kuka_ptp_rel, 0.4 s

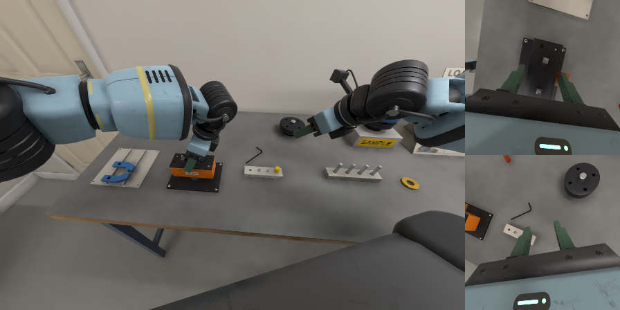R joints 124 77 -87 129 -105 68 41, 494 -311 160, 57 16 -81, 26 -96 -1, 44. L joints 131 -1 -108 78 -87 98 146, 530 27 89, 14 42 -90, 95 -32 0, 66. Torso joints 401. Base. Head -14 47. Camera 193 -19 446, 66 -16 -73, -24 -97 0

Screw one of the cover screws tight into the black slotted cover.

R: PTP_REL {A1 -0.80, A2 -1.92, A3 0.20, A4 -2.97, A5 5.93, A6 -0.58, A7 -9.71}
R: GRIP(22.2)
L: PTP_REL {A1 2.15, A2 2.28, A3 1.05, A4 3.06, A5 0.27, A6 0.66, A7 -2.08}
